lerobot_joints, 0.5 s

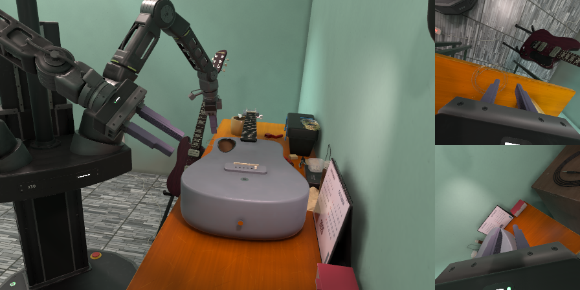R joints -20 21 12 113 -76 -1 -91, 570 141 1034, 59 64 -49, 37 -76 -54, 30. L joints 111 9 9 108 -3 27 -48, -57 693 809, -12 26 -96, -76 59 26, 42. Torso joints 476. Camera 1132 -165 1265, -75 56 -34, 58 81 4
{"right_j1.pos": -20.2, "right_j2.pos": 21.1, "right_j3.pos": 11.7, "right_j4.pos": 112.5, "right_j5.pos": -76.3, "right_j6.pos": -0.8, "right_j7.pos": -90.7, "right_grip.pos": 27, "left_j1.pos": 110.8, "left_j2.pos": 8.6, "left_j3.pos": 9.1, "left_j4.pos": 108.5, "left_j5.pos": -2.6, "left_j6.pos": 27.0, "left_j7.pos": -47.8, "left_grip.pos": 38, "t1.pos": 476.5}

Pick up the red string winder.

{"right_j1.pos": -22.2, "right_j2.pos": 20.9, "right_j3.pos": 9.2, "right_j4.pos": 112.4, "right_j5.pos": -91.0, "right_j6.pos": -1.8, "right_j7.pos": -109.7, "right_grip.pos": 27, "left_j1.pos": 110.3, "left_j2.pos": 1.3, "left_j3.pos": 10.2, "left_j4.pos": 122.8, "left_j5.pos": -11.5, "left_j6.pos": 3.1, "left_j7.pos": -68.2, "left_grip.pos": 38, "t1.pos": 476.2}
